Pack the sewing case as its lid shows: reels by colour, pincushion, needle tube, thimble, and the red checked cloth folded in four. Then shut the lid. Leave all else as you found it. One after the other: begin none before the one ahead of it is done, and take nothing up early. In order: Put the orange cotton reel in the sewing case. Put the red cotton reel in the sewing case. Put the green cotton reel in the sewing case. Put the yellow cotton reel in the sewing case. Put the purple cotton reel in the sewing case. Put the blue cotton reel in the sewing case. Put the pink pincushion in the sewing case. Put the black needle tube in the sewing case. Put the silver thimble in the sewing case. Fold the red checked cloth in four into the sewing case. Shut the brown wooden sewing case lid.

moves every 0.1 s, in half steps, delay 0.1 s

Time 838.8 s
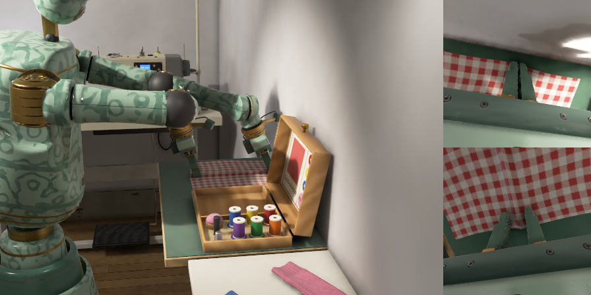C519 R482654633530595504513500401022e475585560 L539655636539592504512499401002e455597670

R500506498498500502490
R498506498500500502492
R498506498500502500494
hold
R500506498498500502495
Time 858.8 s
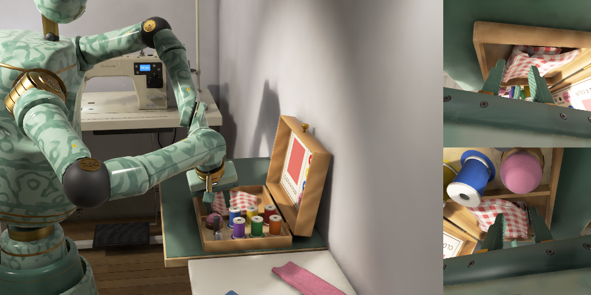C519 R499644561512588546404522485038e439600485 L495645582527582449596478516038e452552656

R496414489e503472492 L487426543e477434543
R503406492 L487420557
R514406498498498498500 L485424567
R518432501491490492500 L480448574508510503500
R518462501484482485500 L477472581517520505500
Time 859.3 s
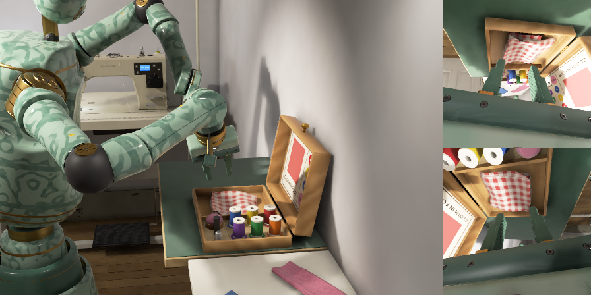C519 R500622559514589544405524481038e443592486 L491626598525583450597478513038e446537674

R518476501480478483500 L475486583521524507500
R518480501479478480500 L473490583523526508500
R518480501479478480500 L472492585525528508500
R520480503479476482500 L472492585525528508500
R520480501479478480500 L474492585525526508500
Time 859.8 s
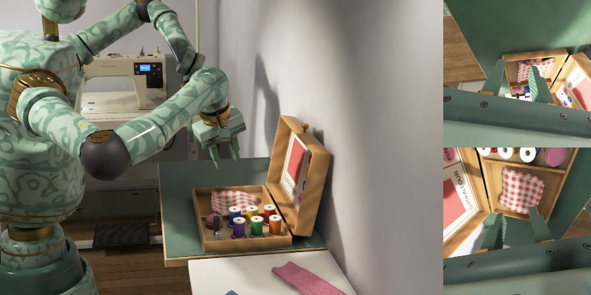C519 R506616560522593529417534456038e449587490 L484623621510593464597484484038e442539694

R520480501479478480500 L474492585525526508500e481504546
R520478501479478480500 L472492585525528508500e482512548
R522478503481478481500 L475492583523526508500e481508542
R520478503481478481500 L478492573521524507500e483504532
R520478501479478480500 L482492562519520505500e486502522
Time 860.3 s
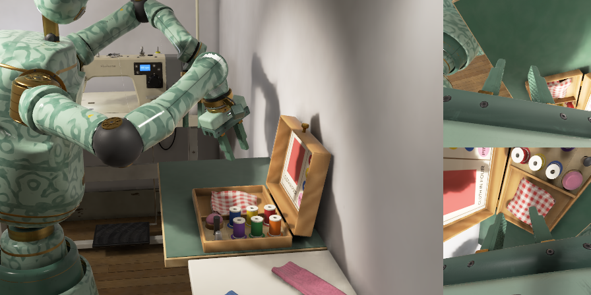C519 R512610560535592517436537433038e454582493 L478620643498599483591495458038e437541705

R520478503479478480500 L486494546515514505500
R520478503480478483500 L491496533510510504500
R520478501480478483500 L493498519506506503500
R522476503479478480500
R521476505479478480500
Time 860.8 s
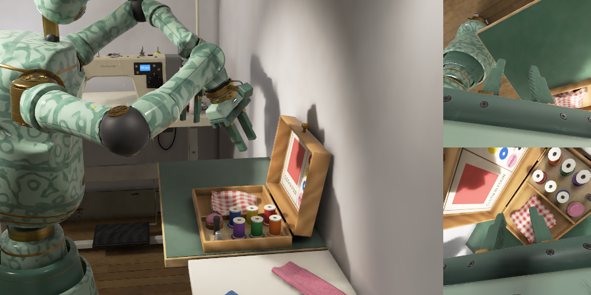C519 R518604561548587508458531414038e456578496 L476619650495599491587500451038e435540708

R522476503481476481500 L500500500
R520476503481478481500
R520476503481478481500
R521476505479478480500
R521476505479478480500
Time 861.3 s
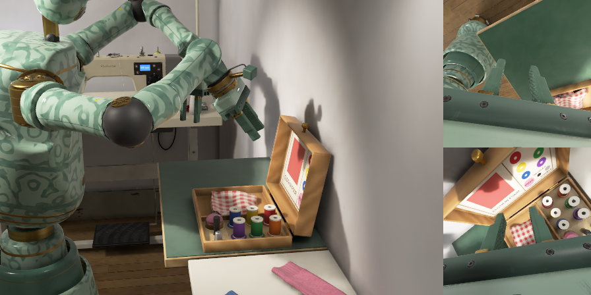C519 R524598562563578503483518403038e457574498 L476619650495599491587500451038e435540708

R519476505481478481500
R521476505481478481500
R529474507482480483500e501480504
R539474508484482485500e503468509
R549476510491488491500e509470518
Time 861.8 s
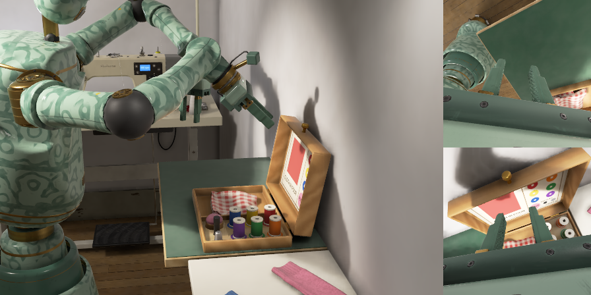C519 R532591564574567504504501400038e458569499 L476619650495599491587500451038e435540708

R557482511
R551490508500500498500
R538494506e513488520
R518496503e504482511
Re500492502
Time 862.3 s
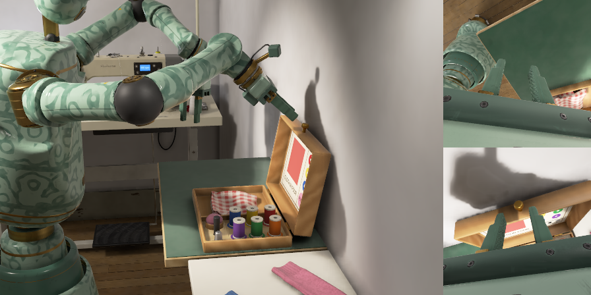C519 R544589567575566504506500400038e462565505 L476619650494599491587500451038e435540708

hold
hold
R512510498500500500503
R525522498
R531530497
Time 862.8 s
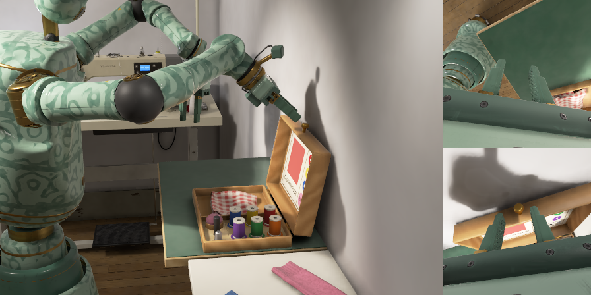C519 R547591566575566504506500400041e462566506 L476619650495599491587500451038e435540708

R531530497
R525522498
R516514499
R508506499
hold
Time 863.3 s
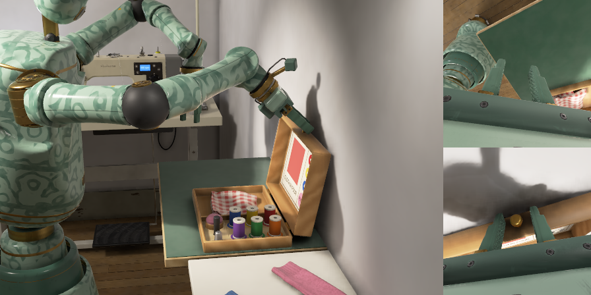C519 R553597566575566504506500400041e464570508 L476619650495599491587500451038e435540708

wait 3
R498500500500500500496
hold
R498498500500500500496
hold
R500498500500500500496
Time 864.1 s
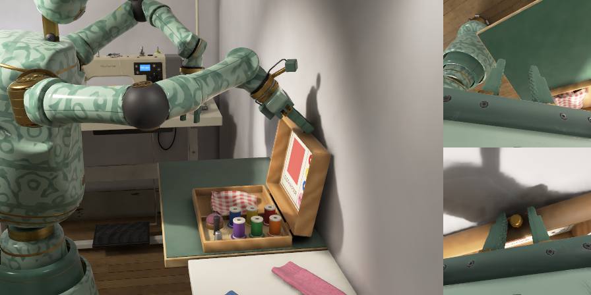C519 R553597566575566504506500400033e464570508 L476619650495599491587500451038e435540708

hold
R498498502500500500496
hold
R498498500500500500496
hold
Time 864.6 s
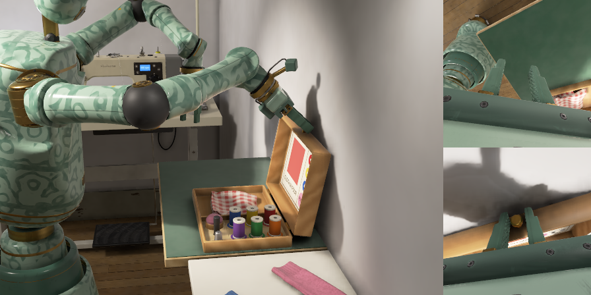C519 R553597566575566504506500400021e464570508 L476619650495599491587500451038e435540708

R500500500500500500496
hold
R498500498500500500496
hold
R496498499500500500496
R484496497500500502505
R466492495499500506500
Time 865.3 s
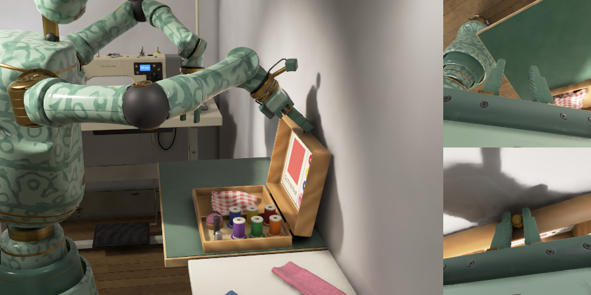C519 R552597566575566505506500400018e464569507 L476619650494599491587500451038e435540708

R447490491500500510500
R431490491500498514500
R423494490499496516500
R417496489499496516500
R415504488499498516500
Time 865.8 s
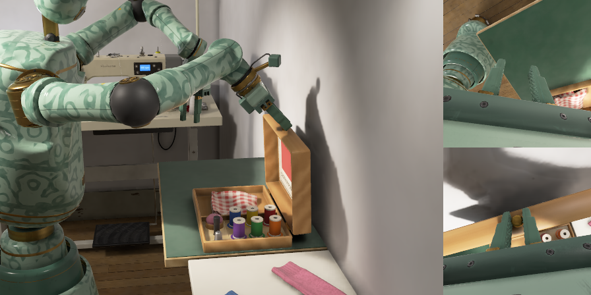C519 R535595563567574505508500400018e458566499 L476619650494599491587500451038e435540708

R417508489499498516500
R417514489499498518500
R419520489497496518500
R421528489497496516500
R423536490499498516500
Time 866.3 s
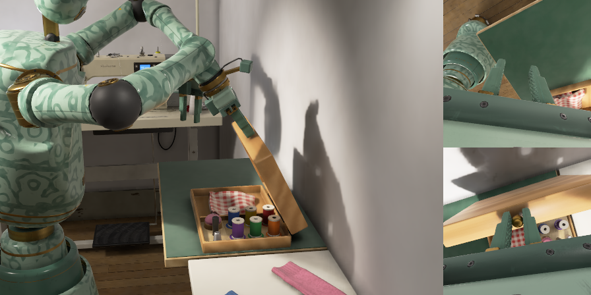C519 R513601560555583505510500401018e450566491 L476619650494599491587500451038e435540708

R427544490499498518500
R432550493497498518500
R438556494497498518500
R442562495497496516500
R448568494497496516500
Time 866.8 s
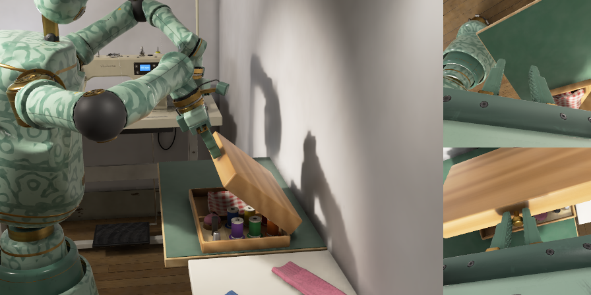C519 R495614557542591505512500401018e445571486 L476619650495599491587500451038e435540708

R456576495497498518500
R466572497497498518500
R472568496497498516500
R480562497498498512500
R488552498498498510500
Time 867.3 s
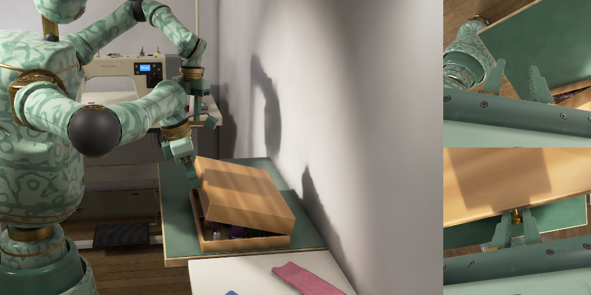C519 R484634556527596504515500401018e444577485 L476619650495599491587500451038e435540708

R492536499499500508500
R496526499499500504500
R498520500499498504500
R500516500
R500508500
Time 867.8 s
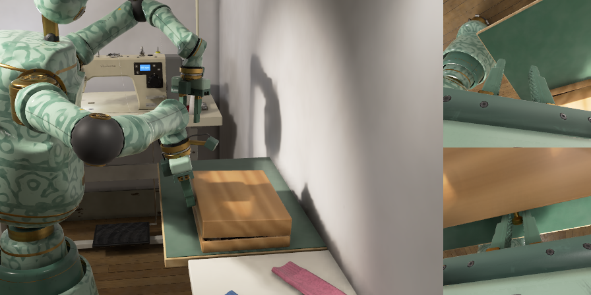C519 R483643556521598504516500401018e445580486 L476619650495599491587500451038e435540708

hold
hold
R502502500500500500527
hold
hold
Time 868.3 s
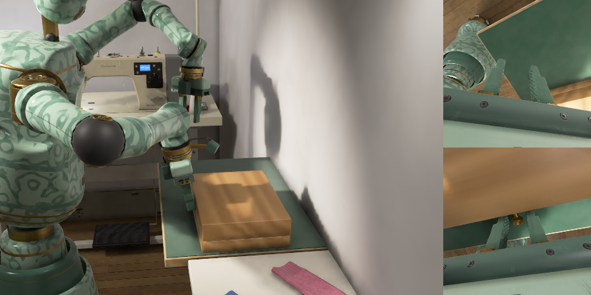C519 R483644556521598504516500401045e446580486 L476619650495599491587500451038e435540708

hold
R500490500
R498476500
R499456496
R497438491
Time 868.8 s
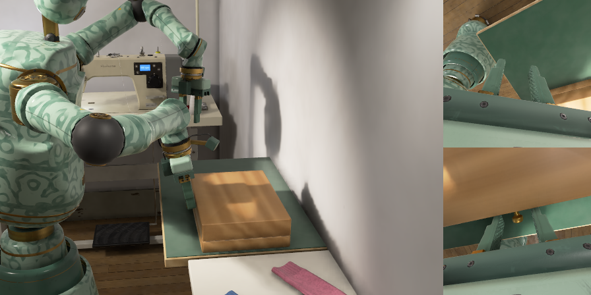C519 R483639556521598504516500401045e445578486 L476619650494599491587500451038e435540708

R500428486
R503426480
R505432479
R505444481
R505458485
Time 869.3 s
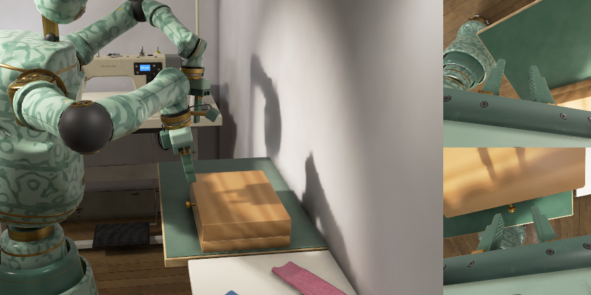C519 R483621550521598503516500401045e440572483 L476619650495599491587500451038e435540708

R504472488
R501484492
hold
hold
hold
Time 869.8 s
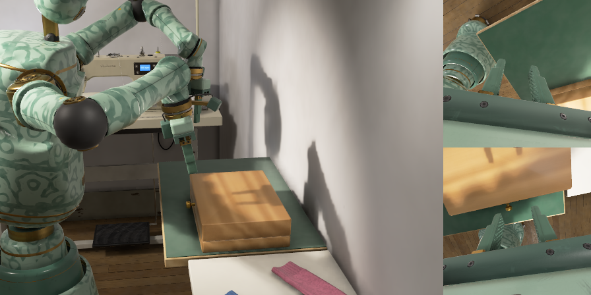C519 R484617549521598503516500401045e439571482 L476619650495599491587500451038e435540708

hold
hold
hold
hold
hold
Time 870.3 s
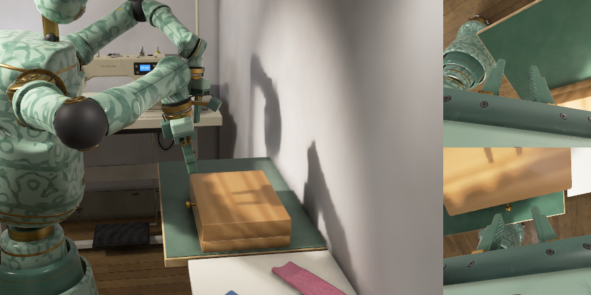C519 R484617549521598503516500401045e439571482 L476619650495599491587500451038e435540708

hold
hold
hold
hold
hold
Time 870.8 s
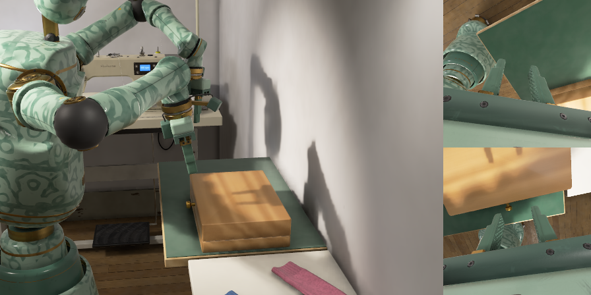C519 R484617549521598503516500401045e439571482 L476619650495599491587500451038e435540708

done
